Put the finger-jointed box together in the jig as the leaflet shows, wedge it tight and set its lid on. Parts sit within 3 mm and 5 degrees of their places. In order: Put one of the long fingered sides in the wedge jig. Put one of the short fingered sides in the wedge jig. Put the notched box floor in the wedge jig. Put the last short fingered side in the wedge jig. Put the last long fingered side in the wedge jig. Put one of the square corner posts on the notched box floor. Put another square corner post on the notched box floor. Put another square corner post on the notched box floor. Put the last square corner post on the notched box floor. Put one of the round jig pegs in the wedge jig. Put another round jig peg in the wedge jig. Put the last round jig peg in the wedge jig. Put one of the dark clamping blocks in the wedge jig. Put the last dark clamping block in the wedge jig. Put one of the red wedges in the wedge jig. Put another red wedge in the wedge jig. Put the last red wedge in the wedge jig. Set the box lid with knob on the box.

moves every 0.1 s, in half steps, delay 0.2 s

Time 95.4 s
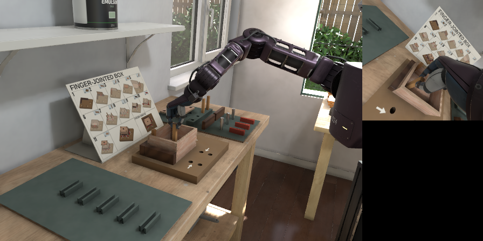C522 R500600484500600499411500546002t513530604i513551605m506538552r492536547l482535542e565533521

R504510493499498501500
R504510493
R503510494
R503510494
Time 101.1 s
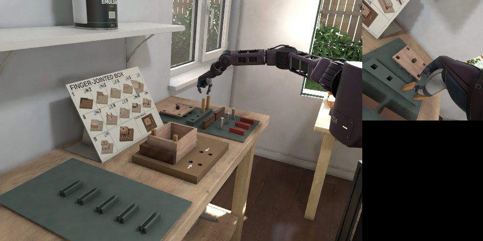C522 R533604610503600506412500547014t513521604i513558605m505537562r492534555l482533550e615551571

hold
hold
hold
R501500496
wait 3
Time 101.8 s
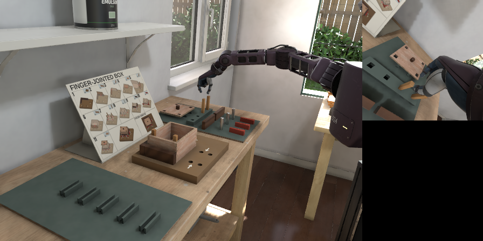C522 R534604610503600506412500547014t513521604i513558605m505537562r492534555l482533550e615551571

R500510497500502500500t500497500i500503500
R500522497
R500536497t500498500
R501544496500502500500
R501540496
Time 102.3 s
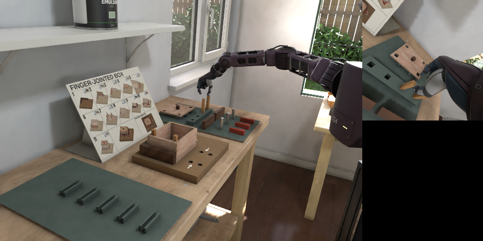C522 R533608610503600506412500548018t513518604i513560605m505537562r492534555l482533550e614552571

R501530496
R501516499
hold
hold
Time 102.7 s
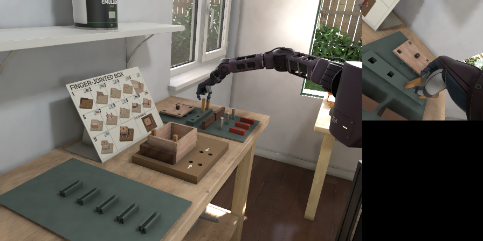C522 R533614610503600506412500548018t513518604i513561605m505537562r492534555l482533550e613553571

R501498496
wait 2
Rt500505500i500496500
hold
Rt500505500i500496500
Rt500504500i500496500
